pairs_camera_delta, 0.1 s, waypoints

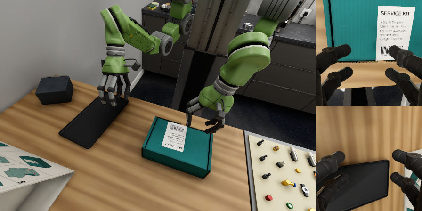R -153 -23 542, -7 95 30, -30 26 -92, 64, tips 18 -40 147, 18 39 147, -18 40 147, -18 -39 147. L 139 59 507, -25 69 67, -93 -36 2, 50, tips 18 33 147, 18 -33 147, -18 -32 147, -18 33 147. Base. Camera 1427, 9 -68 -73

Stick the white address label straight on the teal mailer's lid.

R: position x=+1 y=+0 z=+0 rotation rx=+0.0 ry=-0.2 rz=+0.2 grip=+6 thumb thumb_x=+0 thumb_y=-2 thumb_z=+0 index index_x=+0 index_y=+4 index_z=+0 middle middle_x=+0 middle_y=+3 middle_z=+0 ring ring_x=+0 ring_y=-4 ring_z=+0 | L: position x=+75 y=+12 z=-20 rotation rx=-1.2 ry=-10.4 rz=+8.3 grip=+20 thumb thumb_x=+0 thumb_y=+10 thumb_z=+0 index index_x=+0 index_y=-10 index_z=+0 middle middle_x=+0 middle_y=-11 middle_z=+0 ring ring_x=+0 ring_y=+10 ring_z=+0 | base forward=+0 left=+0 turn_left=+0.0
